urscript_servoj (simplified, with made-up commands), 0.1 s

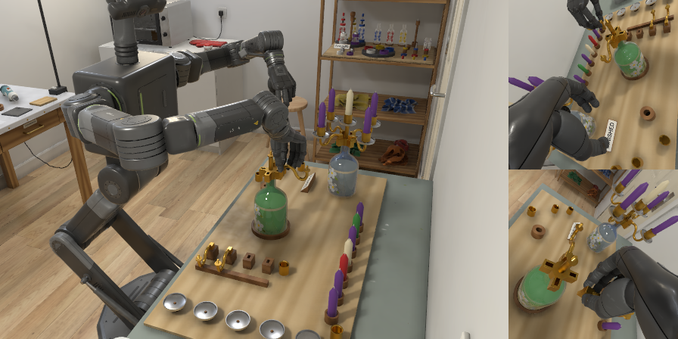R joints 101 34 -95 90 114 -57 -29, 496 -43 1014, 0 0 -100, 18 98 0, 5, tips 15 35 125, 22 56 126, 4 54 125, -13 54 122, -28 52 109. L joints 75 77 -52 123 100 -73 -4, 381 258 1056, 0 0 -100, -64 76 0, 47, tips 14 -16 124, 24 -78 125, 6 -77 125, -10 -40 66, -21 -39 60. Torso joints 285. Base. Camera 805 -1046 1571, -32 82 -48, 93 36 -2
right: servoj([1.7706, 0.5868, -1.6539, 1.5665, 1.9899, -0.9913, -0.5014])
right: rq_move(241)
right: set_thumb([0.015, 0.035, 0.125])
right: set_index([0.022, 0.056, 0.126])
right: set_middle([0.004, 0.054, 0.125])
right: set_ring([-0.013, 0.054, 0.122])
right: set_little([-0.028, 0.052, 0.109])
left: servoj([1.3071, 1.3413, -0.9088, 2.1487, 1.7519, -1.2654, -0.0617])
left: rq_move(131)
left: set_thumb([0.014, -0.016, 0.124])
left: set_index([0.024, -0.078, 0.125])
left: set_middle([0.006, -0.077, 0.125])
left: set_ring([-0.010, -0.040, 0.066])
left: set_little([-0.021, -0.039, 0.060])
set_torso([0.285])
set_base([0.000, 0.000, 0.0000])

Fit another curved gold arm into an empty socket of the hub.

right: servoj([1.7448, 0.5152, -1.5978, 1.5120, 2.0667, -1.0782, -0.6770])
right: rq_move(255)
right: set_thumb([0.017, 0.060, 0.115])
right: set_index([0.020, 0.040, 0.120])
right: set_middle([0.004, 0.050, 0.123])
right: set_ring([-0.012, 0.050, 0.120])
left: servoj([1.3081, 1.3415, -0.9082, 2.1506, 1.7523, -1.2657, -0.0598])
left: rq_move(132)
left: set_middle([0.006, -0.078, 0.125])
left: set_ring([-0.010, -0.041, 0.066])
set_base([0.000, 0.000, -0.0001])
